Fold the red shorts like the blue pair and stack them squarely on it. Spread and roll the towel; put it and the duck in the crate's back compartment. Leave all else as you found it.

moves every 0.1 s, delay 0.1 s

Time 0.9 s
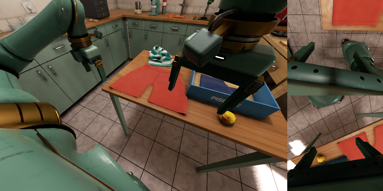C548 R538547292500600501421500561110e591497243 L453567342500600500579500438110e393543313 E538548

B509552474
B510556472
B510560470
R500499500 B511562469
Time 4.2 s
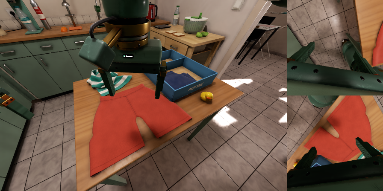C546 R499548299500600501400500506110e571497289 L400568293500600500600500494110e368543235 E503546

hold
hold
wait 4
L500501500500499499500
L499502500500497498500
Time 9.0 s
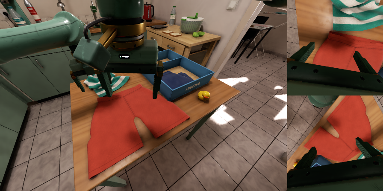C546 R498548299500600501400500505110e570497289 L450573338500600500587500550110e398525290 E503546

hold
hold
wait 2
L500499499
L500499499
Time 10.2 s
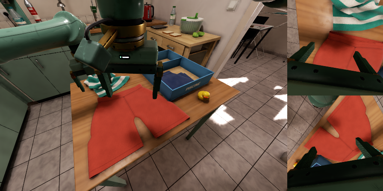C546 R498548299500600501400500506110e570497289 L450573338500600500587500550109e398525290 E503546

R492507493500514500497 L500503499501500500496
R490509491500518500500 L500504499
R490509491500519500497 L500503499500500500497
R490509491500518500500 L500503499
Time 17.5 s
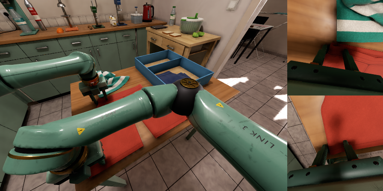C546 R465601266501600500587499550045e532545294 L446600338500600500587500549045e395540289 E503546

hold
hold
R500503500500500500497 L499502499499500501500
L499502499499500501497
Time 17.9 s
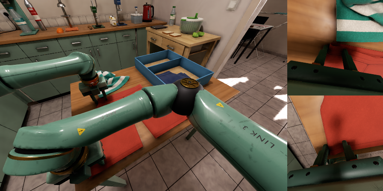C546 R465601266500600500587499550037e532545294 L446600338501600501587499550040e394540289 E503546

L500502499499500501509
hold
R499503499499500501497 L499502500499500500495
hold
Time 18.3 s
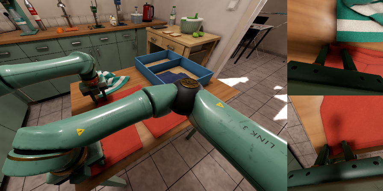C546 R465601266501600501587499550034e532545294 L446600338500600500587500550038e395540289 E503546

R500502499499500501497 L499502499500500501500
hold
R500503500500500500496 L499502500500500501494
hold
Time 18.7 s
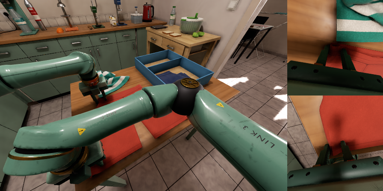C546 R465601266500600500587500550028e532545294 L446600338500600500587499550028e395540289 E503546

hold
hold
R499502499499500501494 L499502499499500500494
hold
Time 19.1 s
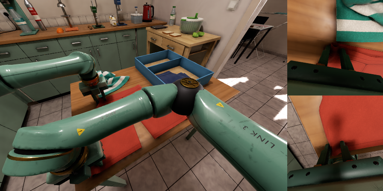C546 R465601266501600501587499550022e532545294 L446600338500600500587500550023e395540289 E503546

hold
L499502499500500501500
R500502500500500500494 L499502500500500501494
hold
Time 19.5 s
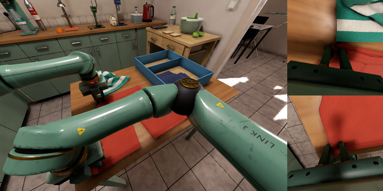C546 R465601266500600500587500550017e532545294 L446600338500600500587500550017e395540289 E503546

hold
hold
R500502499500500500494 L499502499500500500494
hold
hold
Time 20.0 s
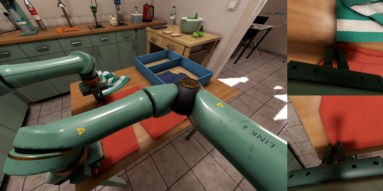C546 R465601266500600501587499550012e532545294 L446600338501600500587499550012e394540289 E503546

hold
R500502500499500500496 L499502500500500501496
hold
R499502500500501500497
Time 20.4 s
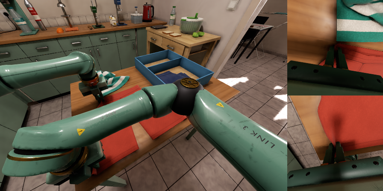C546 R465601266500600500587500550006e532545294 L446600338500600501587499550008e395540289 E503546

hold
R500502499
hold
L499501500
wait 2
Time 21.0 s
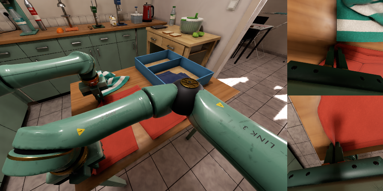C546 R465601266500600501587499549003e532545294 L446599338500600500587500550008e395540289 E503546

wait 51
R501495500499500501500 L500497500500500501500
R502489500498500502500 L501493501500500502500
R503484501498500503500e508498504 L502490501500500503500
R505483502e509497504 L503490501500500503500
R506483503499500502500 L503490502500500503500
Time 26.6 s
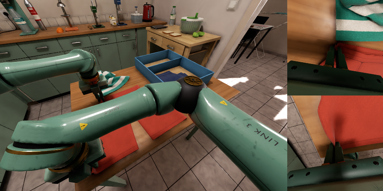C546 R466596267497600498587503549003e535544295 L447596338497600500587502550007e396537290 E503546

R507483504498500503500 L504490502
R509482504498499503500 L505489503500500503500
R511482505498499503500 L506490503500500503500
R512483506498500503500 L507490503500500503500
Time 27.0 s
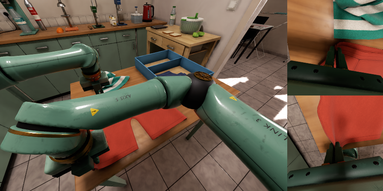C546 R469589268494600496586507550003e541541298 L449593340494600500587506550007e400534293 E503546

R513483507498501503500 L507490503500500503500
R514483507498500503500 L508490504500500504500
R515484508498500504500 L508490504500501504500
R515484508498500504500 L509491504500501504500
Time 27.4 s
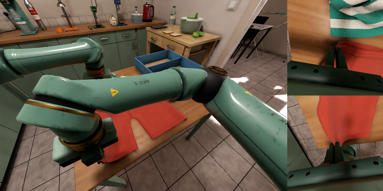C546 R475581272488599493586513549003e550540300 L452588341489599500586510550007e405531296 E503546

R515485508498500503500 L509491504500500504500
R515485508498500503500 L508491504500500504500
R515485508497500504500 L508491504500500504500
R515485508497500504500 L508490504500500504500
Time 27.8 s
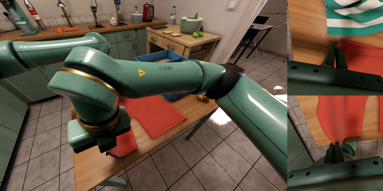C546 R481575276483598491585520549003e559539302 L455585343483599499586515549007e411527298 E503546

R515484508497500504500 L509491504500501504500
R515483508498500504500 L508491504500501504500
R516483508498500504500 L509490504500500504500
R517483509498500505500 L510490504500500504500
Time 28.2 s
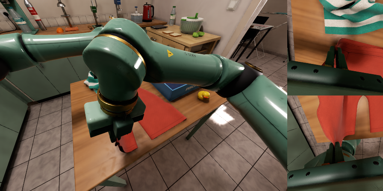C546 R488568279477596487584527548003e568538302 L459581345478597499585520549007e417524301 E503546

R518484510497500505500 L510490505500501505500
R520485510497500504500 L510491505500501505500
R521487510497500504500 L512492505500501504500
R521489511498500504500e525507496 L512494506500500504500
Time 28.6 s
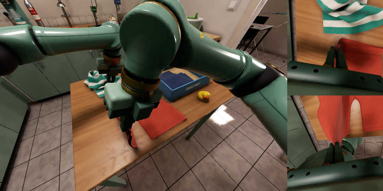C546 R496561284470594483582534546003e579539301 L463577348471596499584526548007e425521303 E503546

R522492512497500505500 L513495506500500505500
R523496513497500504500 L513497507500501505500
R523499513498500504500 L513499506500501504500
R523502512498500504500 L512501506500501504500
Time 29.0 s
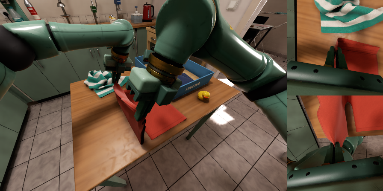C546 R505559289464591479579541545003e591543298 L468575351465594498582532547007e436520304 E503546

R522506512497500505500 L512503506500501504500
R521509511497500505500 L512504506500501504500
R520511511497500504500 L511506505500501504500
R518512510498500504500 L510506504500501504500
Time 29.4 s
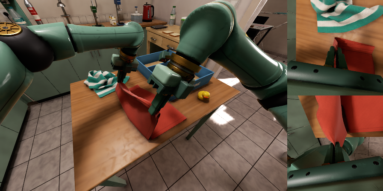C546 R515562294458587476576549543003e601548293 L473577354459591498581537546007e445522306 E503546

R517513509498500504500 L510507504500501504500
R516513508498500504500 L510507504500501505500
R515514508498500504500 L509507504500501505500
R515514508498500504500 L508507504500501504500
